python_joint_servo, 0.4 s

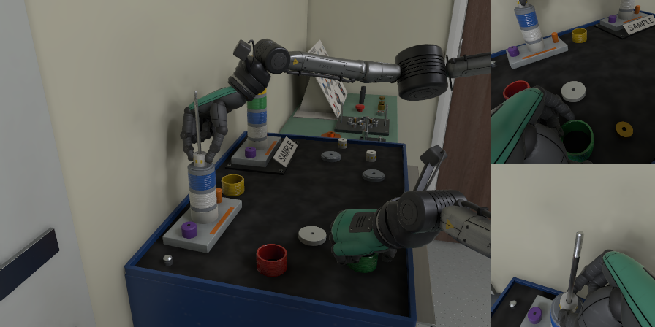R joints 76 5 -55 51 -130 58 -129, 691 55 150, 3 50 -87, 100 -6 0, 11, tips 16 27 124, 16 60 125, 7 45 62, -10 42 56, -22 42 50. L joints 50 73 -69 129 59 -36 56, 390 107 29, -13 -49 -86, -97 25 0, 39, tips 15 -9 125, 15 -82 125, 6 -43 74, -10 -40 66, -22 -39 59. Torso joints 352. Base. Camera 399 733 461, 26 -87 -41, -96 -28 -3
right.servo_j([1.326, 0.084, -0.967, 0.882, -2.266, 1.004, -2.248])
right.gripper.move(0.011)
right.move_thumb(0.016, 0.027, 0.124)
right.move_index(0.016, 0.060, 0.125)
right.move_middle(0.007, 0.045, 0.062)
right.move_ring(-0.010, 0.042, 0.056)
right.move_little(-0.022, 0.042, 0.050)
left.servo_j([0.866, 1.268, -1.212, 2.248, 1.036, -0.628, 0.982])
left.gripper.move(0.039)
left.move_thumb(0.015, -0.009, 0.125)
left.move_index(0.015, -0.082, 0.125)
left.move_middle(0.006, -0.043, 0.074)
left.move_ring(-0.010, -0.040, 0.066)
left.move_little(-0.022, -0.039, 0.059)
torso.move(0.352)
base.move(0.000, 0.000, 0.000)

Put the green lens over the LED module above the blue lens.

right.servo_j([1.326, 0.084, -0.967, 0.880, -2.266, 1.003, -2.249])
right.gripper.move(0.000)
right.move_thumb(0.017, 0.042, 0.120)
right.move_index(0.018, 0.047, 0.121)
right.move_ring(-0.010, 0.042, 0.057)
left.servo_j([0.864, 1.266, -1.212, 2.245, 1.034, -0.626, 0.982])
left.gripper.move(0.030)
left.move_thumb(0.015, -0.014, 0.125)
left.move_index(0.015, -0.073, 0.126)
left.move_little(-0.021, -0.039, 0.059)
